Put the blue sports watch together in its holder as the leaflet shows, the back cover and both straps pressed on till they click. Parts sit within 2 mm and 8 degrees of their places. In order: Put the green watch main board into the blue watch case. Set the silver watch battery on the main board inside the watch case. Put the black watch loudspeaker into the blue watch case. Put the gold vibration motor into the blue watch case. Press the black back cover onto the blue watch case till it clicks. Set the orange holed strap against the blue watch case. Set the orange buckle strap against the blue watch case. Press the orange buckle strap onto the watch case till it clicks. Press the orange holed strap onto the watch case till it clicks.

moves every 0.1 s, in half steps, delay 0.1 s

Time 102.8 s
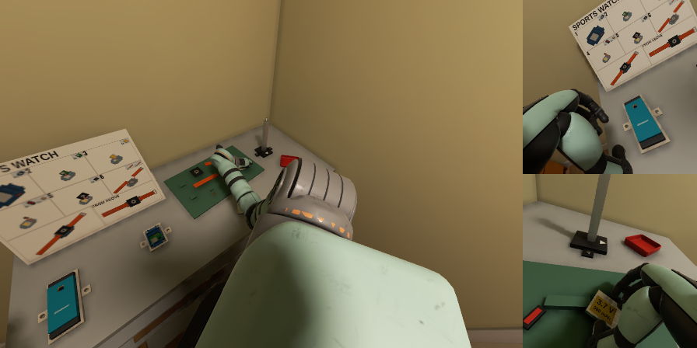C547 R485657404487589544596500528021t513515591i514561592m506536562e507621315 L384617239515597519577500437022t513485591i513437592m505463562e411582143 E433546

Ri501495500
Rt500502500i500495500
Rt500499500i500499499
Rt500502499i500497498m500500499
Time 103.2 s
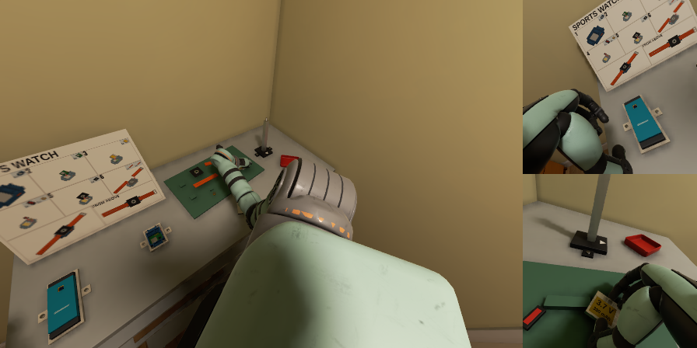C547 R485657404487589544596500528018t513517591i514557592m506536562e507621315 L384617239515597519577500437022t513485591i513437592m505463562e411582143 E433546

Rt500505498i501495497m500500497
Ri501494498
R502496498m500500497
R502492498m500500497
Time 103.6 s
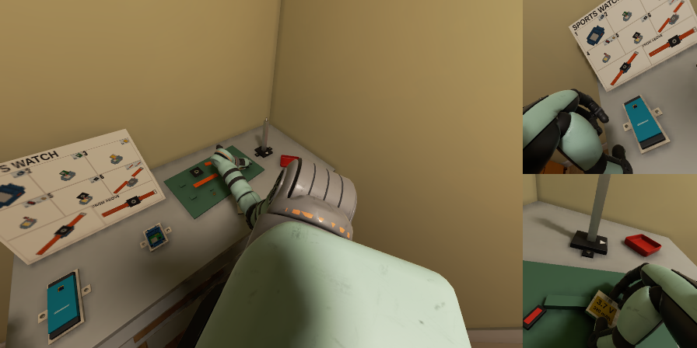C547 R485657404487589544596500528017t514517591i514558592m506537560e508621315 L384617239515597519577500437022t513485591i513437592m505463562e411582143 E433546

R500490500i501493497
R500486500m500500497
R500480496500498500500
R496472490500496500500
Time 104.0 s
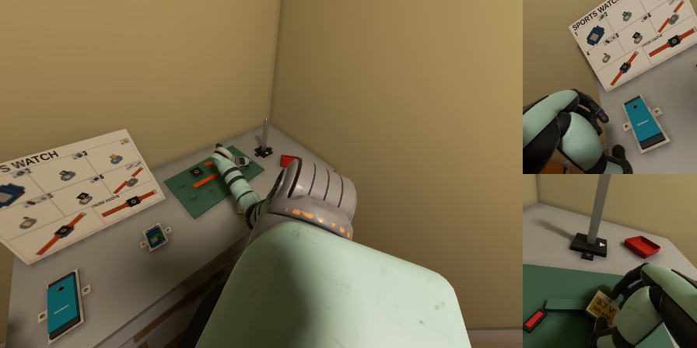C547 R485655404487589544596500528017t514518591i514558592m506537556e507621315 L384617239515597519577500437022t513485591i513437592m505463562e411582143 E433546

R485464477498488500500m500500498
R472458461496476498500e509510476
R455460442494462496500e516516465
R443464427492452496500m500501499e516518455
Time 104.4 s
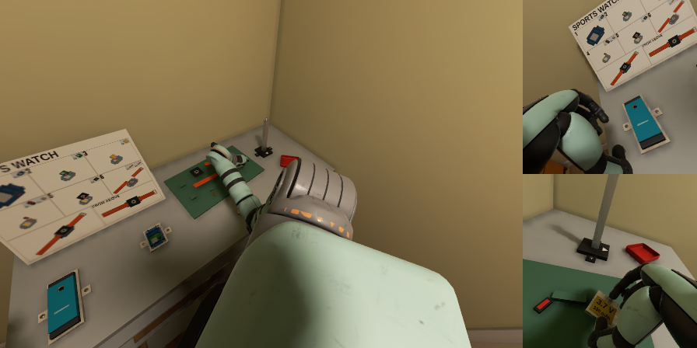C547 R480647397482590540591500541017t514518591i514558592m506537554e508623311 L384617239515597519577500437022t513485591i513437592m505463562e411582143 E433546

R434472421492448496500e524516463
R432478419494446496500e543508484
R432484419494446494500e552502504
R434488419492446494500e543498510
